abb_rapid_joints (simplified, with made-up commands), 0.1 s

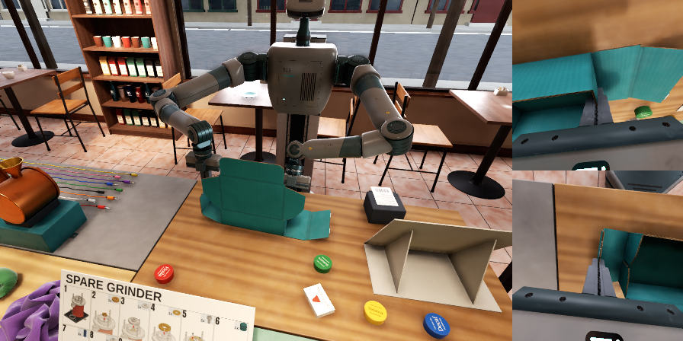R joints 69 51 -77 106 -103 90 -123, 577 -303 86, 0 0 -100, 7 100 0, 2. L joints 75 20 -105 112 35 -80 99, 604 18 28, 54 -4 -84, 6 100 -1, 2. Torso joints 676. Base. Camera 1375 62 756, -81 -17 -56, -20 98 -1
T_ROB_R: MoveAbsJ [69.1,51.0,-76.9,105.8,-103.5,90.2,-123.0], v10, fine, tool0;
T_ROB_R: g_MoveTo 1.9;
T_ROB_L: MoveAbsJ [74.9,19.9,-105.4,111.7,35.3,-80.1,99.5], v10, fine, tool0;
T_ROB_L: g_MoveTo 2.3;
Set_torso [676.1];
Set_base [0.0,0.0,0.0];

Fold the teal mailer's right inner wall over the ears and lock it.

T_ROB_R: MoveAbsJ [71.6,49.4,-75.9,106.9,-101.4,93.3,-120.4], v150, fine, tool0;
T_ROB_R: g_MoveTo 0.0;
T_ROB_L: MoveAbsJ [74.4,19.6,-105.9,111.3,34.3,-80.2,99.8], v40, fine, tool0;
T_ROB_L: g_MoveTo 0.0;
